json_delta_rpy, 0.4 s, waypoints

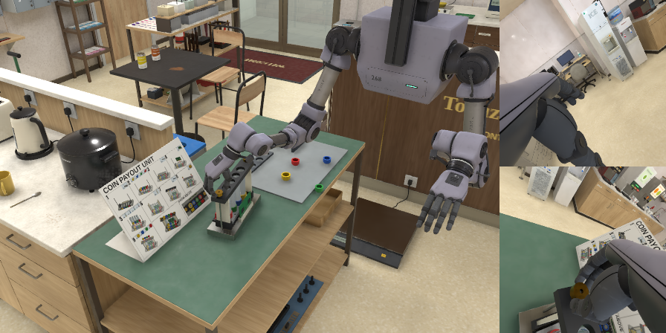R 548 -391 205, -1 -1 -100, 90 -45 0, 20, tips 15 29 124, 22 64 126, 5 63 125, -12 43 55, -28 40 50. L 470 294 367, 34 -3 -94, -94 -3 -33, 96, tips 15 12 123, 26 -105 124, 5 -106 125, -16 -106 122, -40 -102 103. Base. Camera 1458 512 1116, -65 -54 -53, -63 78 -3

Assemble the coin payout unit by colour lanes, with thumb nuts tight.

{"right": {"position": {"x": 1.0, "y": -1.1, "z": -1.1}, "rotation": {"roll": -0.6, "pitch": -0.6, "yaw": -49.4}, "grip": 0.06, "thumb": {"thumb_x": 2.4, "thumb_y": 17.8, "thumb_z": -5.0}, "index": {"index_x": -1.0, "index_y": -10.7, "index_z": -3.1}, "middle": {"middle_x": 0.0, "middle_y": -5.8, "middle_z": -2.0}, "ring": {"ring_x": 0.1, "ring_y": 0.0, "ring_z": -0.1}, "little": {"little_x": 0.3, "little_y": -0.3, "little_z": 0.4}}, "left": {"position": {"x": 0.0, "y": -0.3, "z": 0.0}, "rotation": {"roll": -0.1, "pitch": 0.0, "yaw": 0.0}}, "base": {"forward": -0.1, "left": 0.1, "turn_left": 0.0}}
